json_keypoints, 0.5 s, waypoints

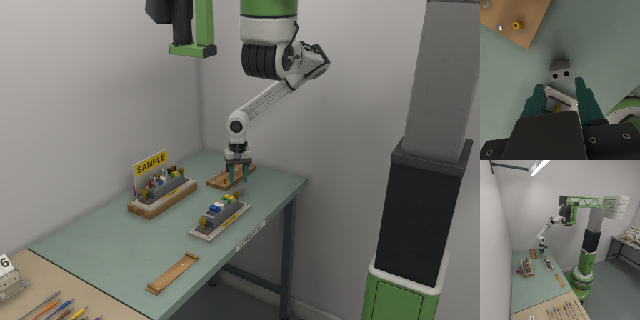R 570 -236 879, 0 0 -100, -76 -65 0, 42. Base. Camera -170 939 1614, 48 -77 -43, -85 -53 -1
{"arm": {"points": [570.6, -236.5, 999.4, 593.9, -215.6, 879.4, 546.7, -256.4, 879.4]}, "base": [0.0, 0.0, 0.000]}

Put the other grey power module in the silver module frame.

{"arm": {"points": [571.0, -240.1, 994.2, 593.7, -218.6, 874.2, 547.7, -260.7, 874.2]}, "base": [-0.1, 0.3, 0.000]}
